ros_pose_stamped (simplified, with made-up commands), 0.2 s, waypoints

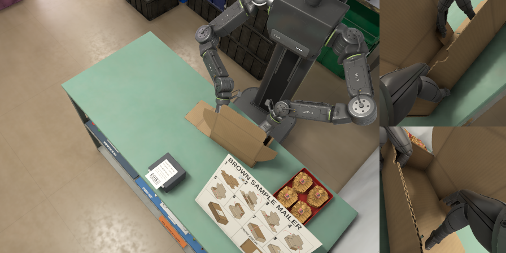R 549 -23 838, 14 11 -98, 78 60 18, 81, tips 13 -11 103, 18 89 104, 4 90 105, -11 90 102, -24 87 87. L 469 125 815, -4 0 -100, -98 21 4, 0, tips 14 -34 104, 17 -43 105, 4 -41 104, -11 -38 102, -23 -40 91. Base. Camera 1208 256 2084, -39 -28 -88, -64 77 4
right_pose: {position: {x: 0.5493, y: -0.0234, z: 0.8376}, orientation: {x: 0.440, y: 0.894, z: 0.080, w: 0.039}}
right_gripper: {position: 0.0806}
right_thumb: {thumb_x: 0.0126, thumb_y: -0.0106, thumb_z: 0.1029}
right_index: {index_x: 0.0179, index_y: 0.0892, index_z: 0.1042}
right_middle: {middle_x: 0.0036, middle_y: 0.0896, middle_z: 0.1052}
right_ring: {ring_x: -0.0106, ring_y: 0.0898, ring_z: 0.1021}
right_little: {little_x: -0.0237, little_y: 0.0866, little_z: 0.0865}
left_pose: {position: {x: 0.4690, y: 0.1253, z: 0.8146}, orientation: {x: 0.629, y: -0.777, z: -0.013, w: 0.015}}
left_gripper: {position: 0.0000}
left_thumb: {thumb_x: 0.0143, thumb_y: -0.0339, thumb_z: 0.1038}
left_index: {index_x: 0.0173, index_y: -0.0435, index_z: 0.1047}
left_middle: {middle_x: 0.0041, middle_y: -0.0410, middle_z: 0.1044}
left_ring: {ring_x: -0.0109, ring_y: -0.0381, ring_z: 0.1019}
left_little: {little_x: -0.0232, little_y: -0.0399, little_z: 0.0913}
base: {forward: 0.0000, left: 0.0000, turn_left: 0.000}

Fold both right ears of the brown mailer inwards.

right_pose: {position: {x: 0.5382, y: -0.0397, z: 0.8648}, orientation: {x: 0.406, y: 0.910, z: 0.080, w: 0.034}}
right_thumb: {thumb_x: 0.0132, thumb_y: -0.0110, thumb_z: 0.1037}
right_index: {index_x: 0.0178, index_y: 0.0897, index_z: 0.1040}
right_middle: {middle_x: 0.0029, middle_y: 0.0902, middle_z: 0.1051}
right_ring: {ring_x: -0.0106, ring_y: 0.0903, ring_z: 0.1020}
right_little: {little_x: -0.0240, little_y: 0.0884, little_z: 0.0852}
left_pose: {position: {x: 0.4678, y: 0.1263, z: 0.8043}, orientation: {x: 0.630, y: -0.776, z: -0.017, w: 0.018}}
left_gripper: {position: 0.0004}
left_thumb: {thumb_x: 0.0200, thumb_y: -0.0749, thumb_z: 0.0738}
left_index: {index_x: 0.0158, index_y: -0.0221, index_z: 0.0916}
left_middle: {middle_x: 0.0042, middle_y: -0.0292, middle_z: 0.0975}
left_ring: {ring_x: -0.0092, ring_y: -0.0327, ring_z: 0.0990}
left_little: {little_x: -0.0233, little_y: -0.0400, little_z: 0.0913}
base: {forward: 0.0002, left: -0.0002, turn_left: 0.000}
